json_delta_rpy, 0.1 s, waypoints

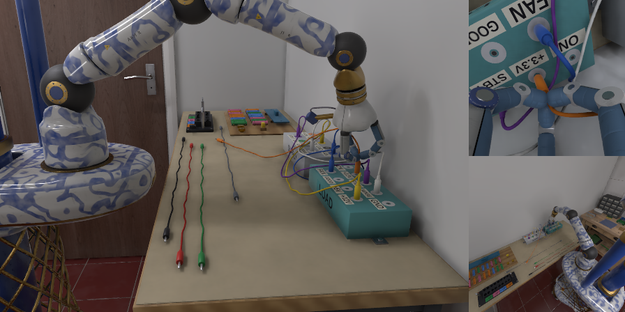R 708 -79 947, 28 20 -94, 75 56 34, 1, tips 0 -8 133, 8 4 134, -8 4 134. Base. Camera 361 -862 1215, 8 95 -31, 100 -8 0

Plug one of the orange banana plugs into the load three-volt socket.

{"arm": {"position": {"x": 0.1, "y": 0.0, "z": -4.3}, "rotation": {"roll": 0.0, "pitch": 0.1, "yaw": 0.0}, "grip": 0.00, "thumb": {"thumb_x": 0.0, "thumb_y": 4.2, "thumb_z": -0.3}, "index": {"index_x": -1.0, "index_y": 0.0, "index_z": -1.0}, "middle": {"middle_x": 1.0, "middle_y": 0.0, "middle_z": -1.0}}, "base": {"forward": 0.1, "left": -0.7, "turn_left": 0.0}}
